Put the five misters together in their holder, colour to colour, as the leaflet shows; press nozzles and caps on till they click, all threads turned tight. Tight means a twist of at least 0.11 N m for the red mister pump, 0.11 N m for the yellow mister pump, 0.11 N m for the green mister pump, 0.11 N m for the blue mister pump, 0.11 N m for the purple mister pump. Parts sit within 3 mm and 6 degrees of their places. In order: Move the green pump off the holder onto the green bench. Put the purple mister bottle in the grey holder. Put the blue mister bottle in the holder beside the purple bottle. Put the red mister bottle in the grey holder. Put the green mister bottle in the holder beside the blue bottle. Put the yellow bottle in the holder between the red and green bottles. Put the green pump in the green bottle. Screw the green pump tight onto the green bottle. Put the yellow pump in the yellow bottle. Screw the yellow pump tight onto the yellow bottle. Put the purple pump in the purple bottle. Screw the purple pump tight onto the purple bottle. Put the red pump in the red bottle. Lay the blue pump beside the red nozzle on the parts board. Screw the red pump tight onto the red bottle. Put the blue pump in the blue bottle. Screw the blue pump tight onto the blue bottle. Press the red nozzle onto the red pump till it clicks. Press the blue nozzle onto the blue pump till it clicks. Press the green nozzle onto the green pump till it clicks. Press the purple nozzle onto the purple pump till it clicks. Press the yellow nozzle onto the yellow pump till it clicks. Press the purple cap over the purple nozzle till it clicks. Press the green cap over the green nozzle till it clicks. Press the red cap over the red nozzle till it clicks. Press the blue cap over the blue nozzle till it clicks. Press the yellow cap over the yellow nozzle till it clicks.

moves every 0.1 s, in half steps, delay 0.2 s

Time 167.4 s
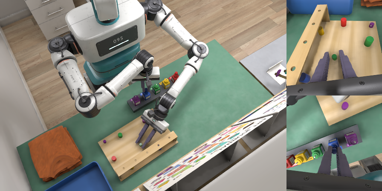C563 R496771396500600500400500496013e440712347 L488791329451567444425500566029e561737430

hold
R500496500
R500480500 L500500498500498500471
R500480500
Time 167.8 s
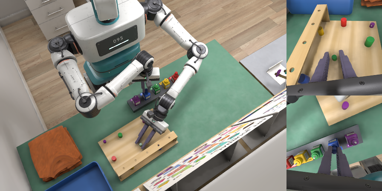C563 R496772396500600500400500496013e440713347 L488792329451567444425500566029e561737430

hold
hold
hold
hold
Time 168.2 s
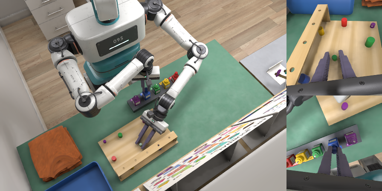C563 R496769396500600500400500496013e440711347 L488792329452567443424500565014e561737430

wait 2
R500508500
R500516500500500500512
R500514500
hold
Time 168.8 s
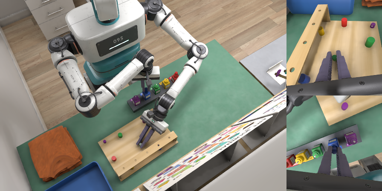C563 R496770396500600500400500496013e440712347 L488792329452567443424500565014e561737430

R500500500
hold
hold
R500498500 L500498500
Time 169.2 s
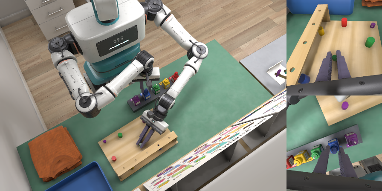C563 R496771396500600500400500496025e440712347 L488792329452567443424500565014e561737430

R500492500 L500488500
R500482498 L503474507500502500500
R496466493500504502500 L509458533500510498500
R486458482500510502503 L517448566503518497500
R460480454500518500500 L527454595505524497500e552462557
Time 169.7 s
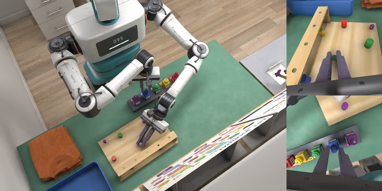C563 R496768396500600500400500496025e440710347 L488788330451567444425500566014e563734432

R432508422500526500500 L531462612504528499500
R421524408500530500500 L532468618502530499500
R421530408500532500500 L533470621502532499500
R419532407500532502500 L535470621504532501500
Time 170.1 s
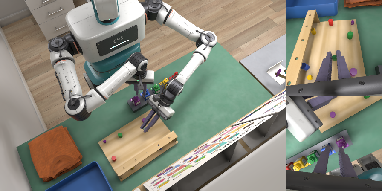C563 R485766383500600500401500512028e421711339 L495778352444569454438501578014e575728448

R420530405500532502500 L535466621504532501500
R420526405500532502500 L536464619501530502500
R419524407498532501500 L536462617501530504500
R420522405498532501500 L532464616501528504500
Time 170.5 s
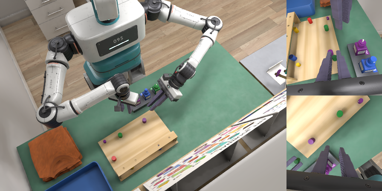C563 R467773362500600501407500537028e393715337 L503770378435570469457501590014e581724469

R421524408500532502500 L524470608499526504500
R431528418500528502500 L507488574499520504500
R445532436498522500500 L492504535501514504500
R468528462498514500500 L491508510
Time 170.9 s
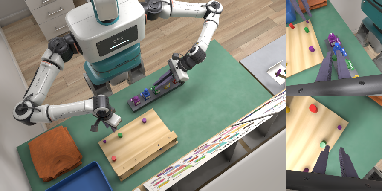C563 R450778342500600501419499558028e373716343 L509763402429568480474501597014e582720487

R487522485498508501500
R499510498
hold
L500500500
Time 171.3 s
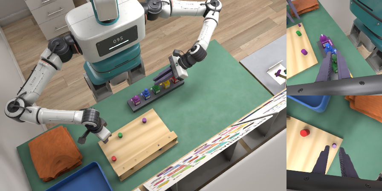C563 R443784335500600500425500566028e369717345 L508764404427567484479500598014e582720486

hold
R500502500 L500502502
R500510500 L500510502500500498500
R500520500502500500500e500502500 L500518500
R500534500e500504500 L500516500
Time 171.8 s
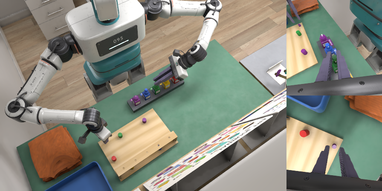C563 R444784335500600499425500566028e369717345 L508765405427567484479500598014e581720486

R500542498 L502512500
R500536500 L500510500
R500524500 L500512500
L500516500
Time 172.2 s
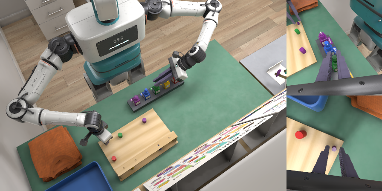C563 R443792335499600501425499566028e370719345 L508768404428567484479500598014e581721486

L500522502
R500500498 L500520502
L500510500
L500496502
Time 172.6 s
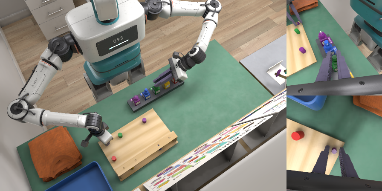C563 R443794335500600500425499566028e370720345 L508769404427567484479500598014e581722486

R502500500500500500471 L500484502
L500482500e502486499
L500490500
hold
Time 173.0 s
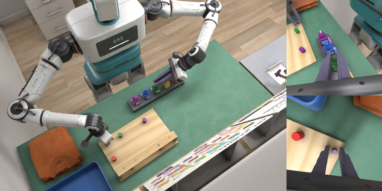C563 R444794335500600500425499566028e370720345 L508767405428567484479500598014e582720486

hold
hold
hold
hold
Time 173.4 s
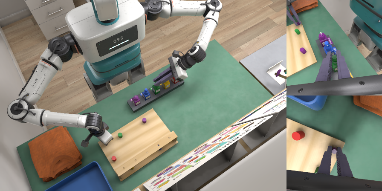C563 R444794335500600500425500566014e370720345 L508767405428567484479500598014e582720486

L500510500
L500518500500500500512
L500514500
hold
hold
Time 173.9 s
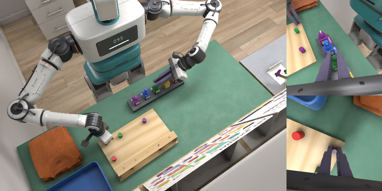C563 R444794335500600500425499566014e370720345 L508769405428567484479500598015e581721486

L500498500
R500492500 L500492500
R500482500500498500500 L500482498
R506466510500494500500 L502466492500494498500
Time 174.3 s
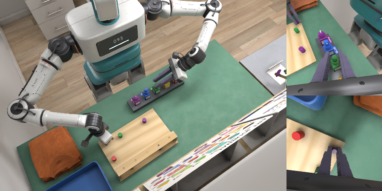C563 R444793335500600500425500566014e370720345 L508769405428567484479500598026e581721486

R519454525500486500500 L503458478503484495500
R543452555502476500500 L510488439507464489500
R562456584502468500500 L517524401508448485500
R572460595500464500500 L523544384505436487500
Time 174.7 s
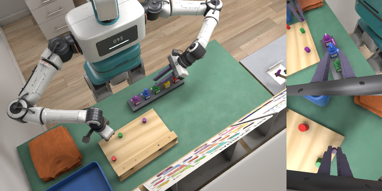C563 R448784341500600501418500557014e373717343 L509763398434571476465499594026e582718483

R572460597500462500500e596484475 L525550383502430490500
R569458598502460500500 L525550383497428495500
R570454596502462499500 L526548379492428498500
R570452596502462499500 L524544378485430503500
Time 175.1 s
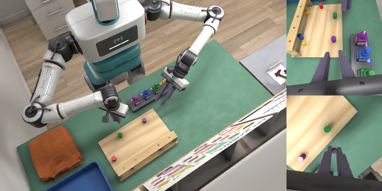C563 R464775363499600500405499531014e395715337 L514773372458576451424500565026e582722469

R566454594500464500500 L521540384482436508500
R561468582500470498500 L512532406484454508500e468558445
R548484565502476499500 L502526431488472506500
R528500537502484499500 L498520456494486501500
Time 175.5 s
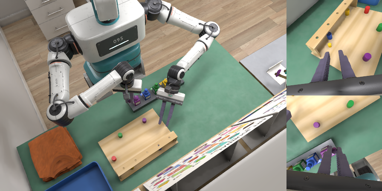C563 R479765383499600499400499504014e420710339 L518782348482569430403500525026e576734455

R511512513500492498500 L497514477
R501512502 L498508489
hold
hold
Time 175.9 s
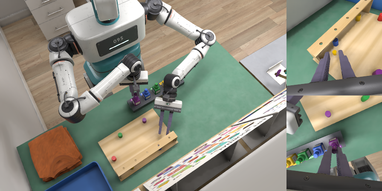C563 R483766388500600500400500496014e426710340 L517785341486567427402500519026e572738450

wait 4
R499500498
hold
hold
hold
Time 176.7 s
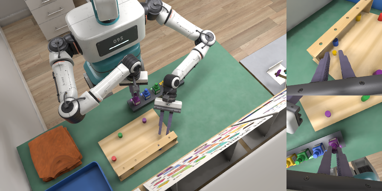C563 R483766388500600500400500496014e425710340 L517785341486567427402500519026e572738450

R501510502 L499506494
R503518505 L497512485
R501516502 L496522474
R500512500 L495528470
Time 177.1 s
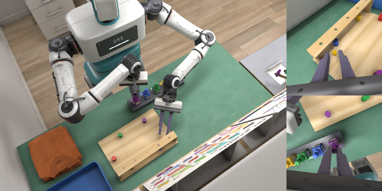C563 R483768388500600500400500496014e426712340 L517786340486567427402500519026e571739449

R500512500 L494524474
R500512500 L496516483500500502500
R500518500 L500508492
R500524500
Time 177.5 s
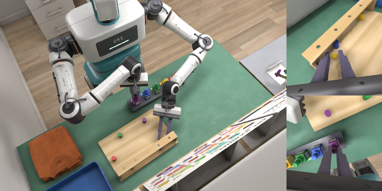C563 R483770388500600500400500496014e425713340 L516791334486567427402500519026e568741445

R500522500
R500512500
R500498500
R500482500 L500500498500500500474
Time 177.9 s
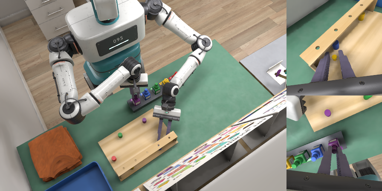C563 R483772388500600500400500496014e425713340 L516792334485567427402500519026e568741445

R500480500
hold
R500498500
L500500500
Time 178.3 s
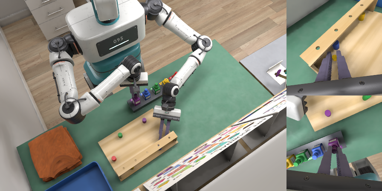C563 R483769388500600500400500496014e426712340 L516792334485567427402500519014e568741445

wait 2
R500510500
R500518500500500500512
R500512500
R500504500
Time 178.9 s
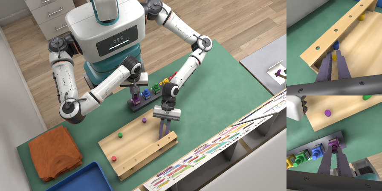C563 R483771388500600500400500496014e425713340 L516792334485567427402500519014e568741445

hold
L500500502
R500492500 L501494506
R500482500 L503486513
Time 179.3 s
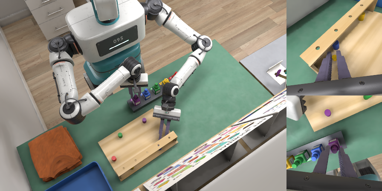C563 R483771388500600500400500496026e425713340 L516792334485567427402500519014e568741445

R500464498500502500500 L506474526
R505454489500508500510 L509466539502502500500
R519470455500522500500 L509460551504508499500e529462534
R533496419501538502500 L507458565507516496500e535448543
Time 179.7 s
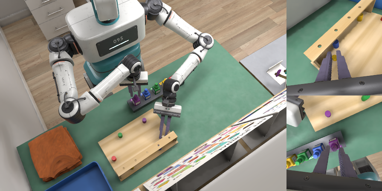C563 R483764387500600500400500499026e426709340 L517786339485567427402500520014e572739449

R539532404502546500500 L508462588512532494500
R536562408500546500500 L509466611516548493500
R527576430498538500500 L508468623514558493500
R518574459496526499500 L508468625511562496500
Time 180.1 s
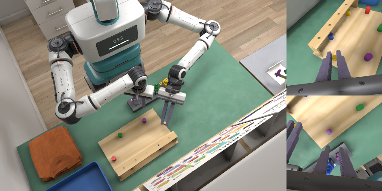C563 R491770368499600501405499531026e422712339 L519777359473573437409502541014e580725463

R508552481498516500500 L510466624508562502500
R503528495 L510464624505564505500
R500512498499502498500 L510462624500562510500
R500504500 L511462622497560514500
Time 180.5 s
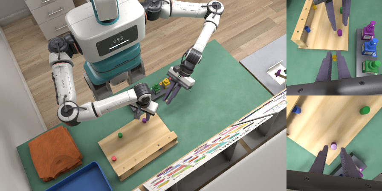C563 R493781362499600501410499543036e422717340 L522771383453576456432500574014e582718479

L505470610495554513500
L499480592493544513500
L491494557495530511500
L487506522498516508500
